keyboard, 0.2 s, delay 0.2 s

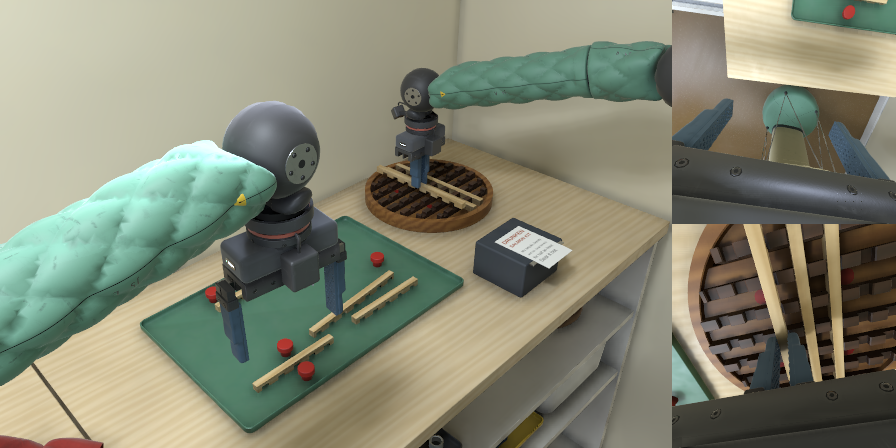R 156 707 1268, 0 100 0, 73 0 69, 11. L -69 472 538, 0 100 0, 81 0 59, 110. Camera 769, -2 54 84, 100 4 0

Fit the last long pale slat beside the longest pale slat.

R> d1 f4 x11
